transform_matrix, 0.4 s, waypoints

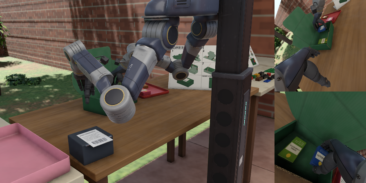R 504 -49 867, -1 0 -100, 100 -2 -1, 71, tips 15 5 124, 21 91 126, 4 91 125, -13 91 121, -27 86 110. L 401 260 923, -1 0 -100, -57 82 0, 96, tips 16 12 123, 21 -105 124, 4 -106 125, -12 -106 122, -28 -104 102. Base. Camera -385 1028 1255, 55 -79 -28, -82 -57 -3
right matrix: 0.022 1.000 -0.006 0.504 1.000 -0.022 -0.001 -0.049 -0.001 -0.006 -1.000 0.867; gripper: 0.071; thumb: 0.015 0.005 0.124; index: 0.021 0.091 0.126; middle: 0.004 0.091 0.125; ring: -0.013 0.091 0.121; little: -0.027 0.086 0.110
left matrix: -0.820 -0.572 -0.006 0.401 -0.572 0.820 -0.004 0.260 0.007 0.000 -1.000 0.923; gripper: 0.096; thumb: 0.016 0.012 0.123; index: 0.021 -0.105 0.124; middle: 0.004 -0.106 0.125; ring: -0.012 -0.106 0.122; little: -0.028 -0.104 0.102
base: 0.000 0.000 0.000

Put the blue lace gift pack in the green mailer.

right matrix: 0.026 1.000 -0.006 0.508 1.000 -0.026 0.000 -0.049 0.000 -0.006 -1.000 0.805; gripper: 0.056; thumb: 0.016 0.016 0.124; index: 0.021 0.086 0.126; middle: 0.004 0.088 0.125; ring: -0.013 0.088 0.121; little: -0.028 0.088 0.109
left matrix: -0.820 -0.573 -0.006 0.401 -0.573 0.820 -0.003 0.259 0.007 0.001 -1.000 0.923; thumb: 0.015 0.012 0.123; index: 0.021 -0.106 0.125
